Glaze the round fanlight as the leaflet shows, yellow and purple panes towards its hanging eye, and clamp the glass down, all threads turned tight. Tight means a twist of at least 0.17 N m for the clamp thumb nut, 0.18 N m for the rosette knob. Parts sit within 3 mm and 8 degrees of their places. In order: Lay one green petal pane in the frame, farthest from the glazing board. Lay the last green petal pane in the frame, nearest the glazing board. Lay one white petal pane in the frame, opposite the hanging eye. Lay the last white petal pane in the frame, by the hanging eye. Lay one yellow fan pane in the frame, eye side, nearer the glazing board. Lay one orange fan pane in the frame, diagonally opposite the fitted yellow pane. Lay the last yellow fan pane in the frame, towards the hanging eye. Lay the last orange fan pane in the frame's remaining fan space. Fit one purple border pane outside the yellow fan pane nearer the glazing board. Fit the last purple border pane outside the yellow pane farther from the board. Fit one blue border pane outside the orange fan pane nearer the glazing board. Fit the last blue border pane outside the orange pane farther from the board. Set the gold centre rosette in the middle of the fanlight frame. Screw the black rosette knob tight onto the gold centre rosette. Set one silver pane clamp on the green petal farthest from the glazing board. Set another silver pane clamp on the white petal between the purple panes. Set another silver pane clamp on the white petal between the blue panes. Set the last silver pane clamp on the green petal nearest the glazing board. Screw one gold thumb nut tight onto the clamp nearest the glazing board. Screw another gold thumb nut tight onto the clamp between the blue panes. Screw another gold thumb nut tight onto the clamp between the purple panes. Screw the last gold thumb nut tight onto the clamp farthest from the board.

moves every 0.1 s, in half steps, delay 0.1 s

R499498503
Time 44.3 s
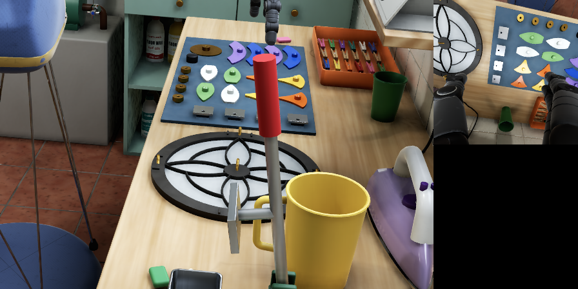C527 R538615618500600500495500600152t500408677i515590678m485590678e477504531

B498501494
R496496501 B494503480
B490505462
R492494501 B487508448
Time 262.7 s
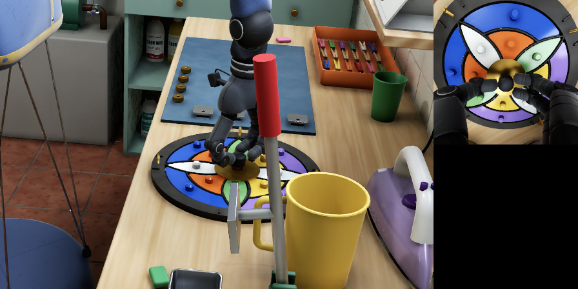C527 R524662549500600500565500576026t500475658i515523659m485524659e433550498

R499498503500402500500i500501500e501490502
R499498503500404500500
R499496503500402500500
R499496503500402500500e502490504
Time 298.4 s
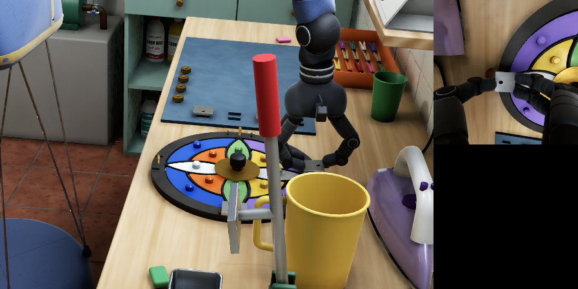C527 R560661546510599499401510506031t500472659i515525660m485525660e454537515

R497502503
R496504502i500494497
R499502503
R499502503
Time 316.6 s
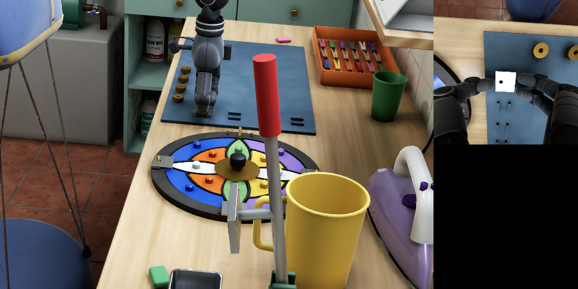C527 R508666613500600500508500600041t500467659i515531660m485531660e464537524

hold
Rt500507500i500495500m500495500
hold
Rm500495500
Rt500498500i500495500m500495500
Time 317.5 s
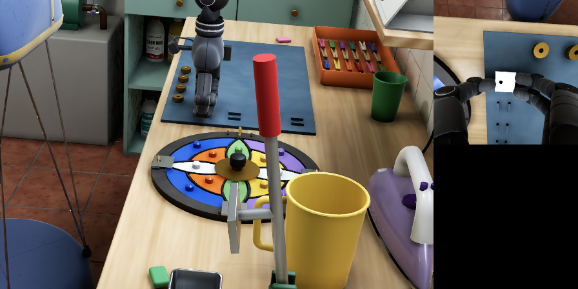C527 R508666613500600500508500600031t500471658i515525660m485525660e464537524

Rt500500501i500500501m500500501
Rt500503499i500498499m500498499
Rt500505498i500496498m500496498
Rt500506498i500495498m500495498
hold
Rt500507498
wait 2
R497498503
R497494503
R499480503
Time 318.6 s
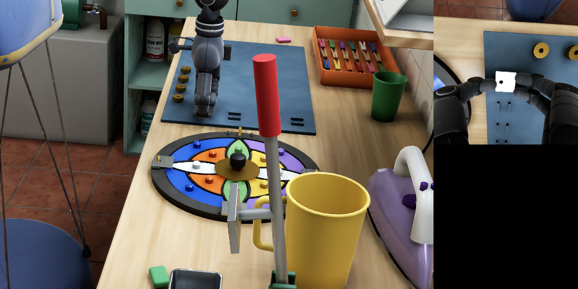C527 R508666613500600500508500600031t500472659i515525660m485525660e464537524

R498466501e487482495
R500454500500494500500e482472495
R503450497501484502500e479470492
R507458490501464502500
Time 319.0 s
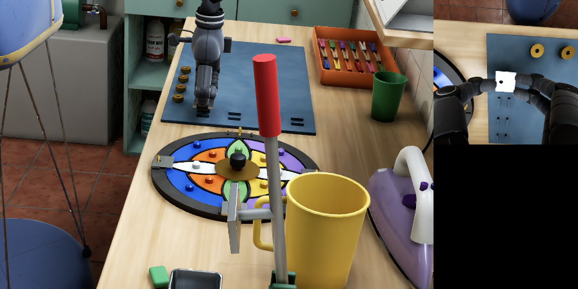C527 R508660612500600500506500600031t500472659i515525660m485525660e462533524

R510472484500444500500
R515486480500430500500e489492494
R516492477500422500500e489490494
R516494477500418500500e489490494
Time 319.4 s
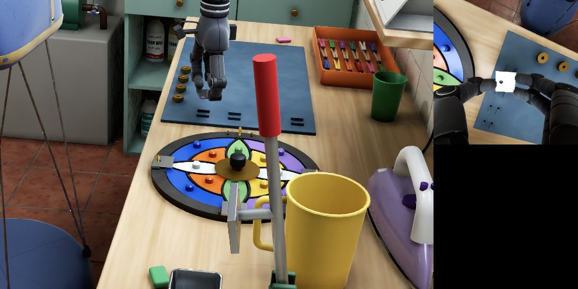C527 R510654609500600501469499595031t500472659i515525660m485525660e459529523

R515494476499416498500e489494496
R516494477499416498500e489492494
R516494477500416500500e489490496
R517494475500416500500e489490496
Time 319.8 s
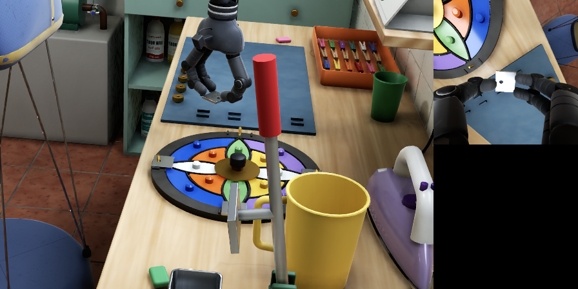C527 R514653604500600500420500560031t500472659i515525660m485525660e456526522

R517494475499416498500e489492496
R515496476499416498500e492492497
R516496477499416498500e493492499
R516498477500416500500e495492498
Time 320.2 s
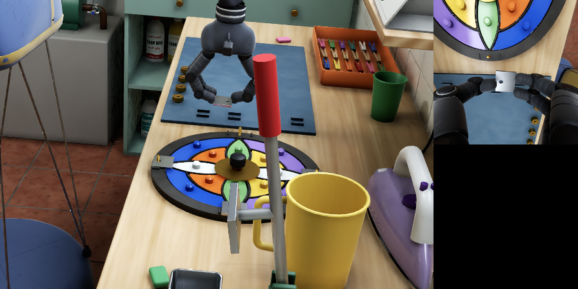C527 R518653598500600500400500503031t500472659i515525660m485525660e454524522

R516500477500418500500e496494500
R515500476500418500500e496492500
R515500476499416498500e496494502
R516498477499416498500e496492502
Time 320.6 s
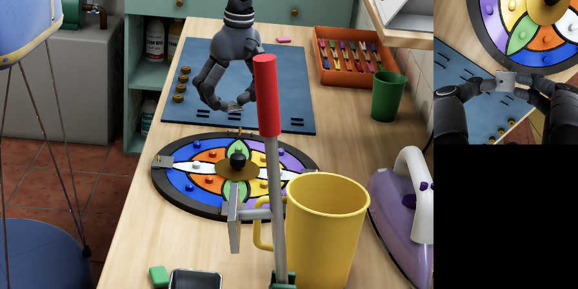C527 R522654592499600500417499445031t500472659i515525660m485525660e453521522

R516500477499416498500
R516502477500418500500e499528483
R514506478500426500500e499560468
R510518482500446500500e501554473
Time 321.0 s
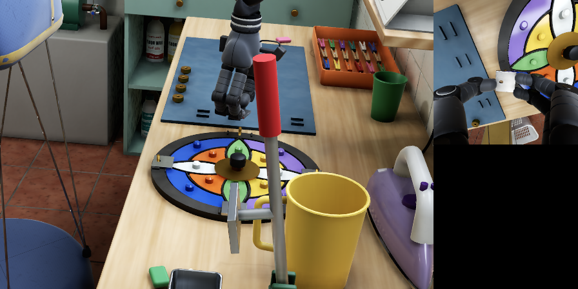C527 R526654587500600500464500407031t500472659i515525660m485525660e453521521

R505524491500464500500t500507496
R502520499499482498500
R499516503
hold
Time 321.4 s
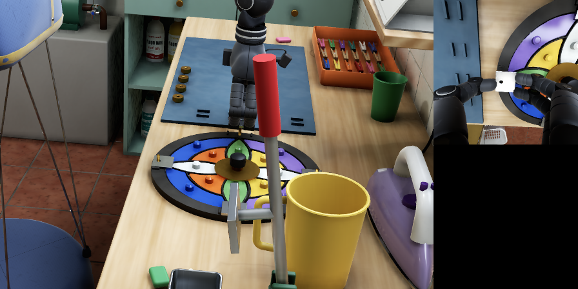C527 R527659584500600500493500400031t500472659i515525660m485525660e454529518

R498500501500500500500
hold
hold
hold
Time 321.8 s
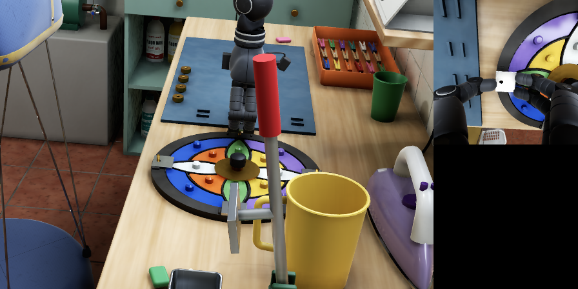C527 R527660584500600500493500400031t500472659i515526660m485526660e454530518

hold
R499496503
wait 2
R499498503
R497500503500498500500
R497502503
R497502503
R497504503
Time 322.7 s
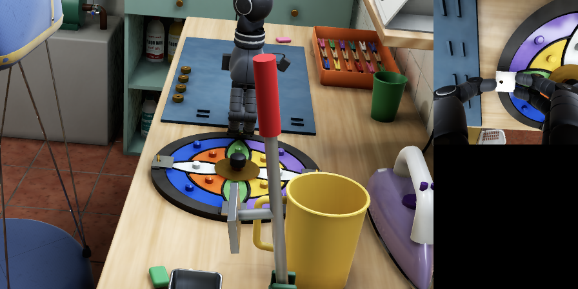C527 R527661584500600500494500400031t500472659i515526660m485526660e454530518

R497504503
R497504503
R499502503
R499500503
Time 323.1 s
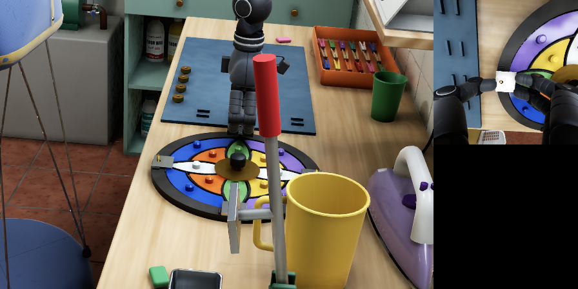C527 R527662585500600500494500400031t500472659i515526660m485526660e454531518

hold
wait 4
R499500503
R499506503
R499512503
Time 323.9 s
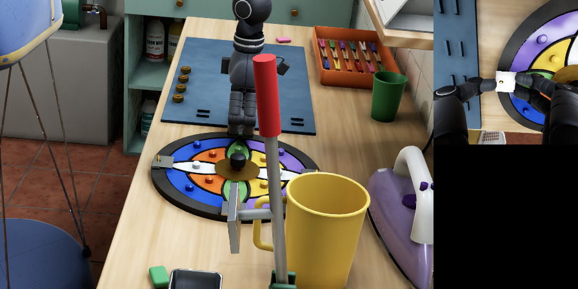C527 R527663585500600500494500400031t500472659i515526660m485526660e455531518

R499512503
R499508503
R499504503
hold
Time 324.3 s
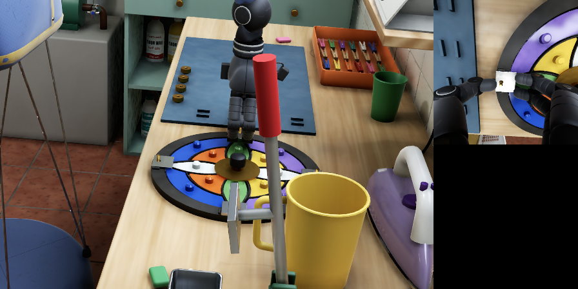C527 R527666585500600500494500400031t500472659i515526660m485526660e456533518

hold
Rt500505497i500496499m500496499
Rt500502499i500499500m500499500
Rt500499500i500501500m500501500
Rt500498500i500502500m500502500
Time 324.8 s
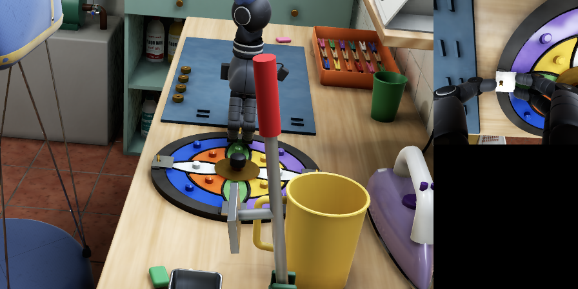C527 R527666585500600500494500400031t500472658i515526660m485526661e456533518

Rt500496500i500504500m500504500
Rt500495500i500505500m500505500
Rt500497500
hold
hold
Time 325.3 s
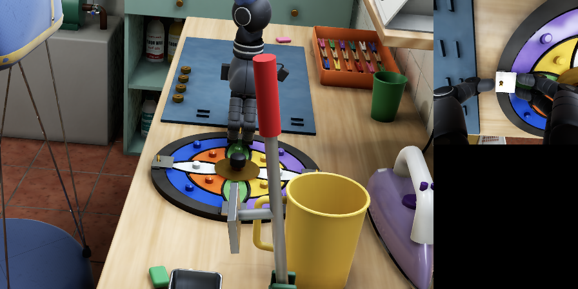C527 R527666585500600500494500400040t500468658i515530660m485530661e456533518

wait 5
R498488501t500506500i500495499m500494499
R498478501
R497462503i500495500
R495450509500498500500t500500499i500499500m500500499
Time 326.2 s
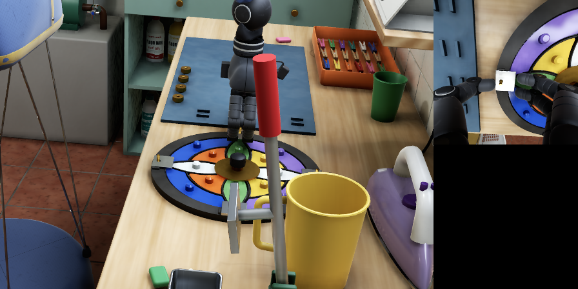C527 R527664585500600500494500400034t500471658i515528660m485528660e455532518

R482448523500490500500t500501499i500499499m500499499e489470505
R466456542500482500500t500497500i500499500m500500501
R449468567500470500500t500501500i500498499m500497500
R435480584499462503500t500501501i500498501m500499501
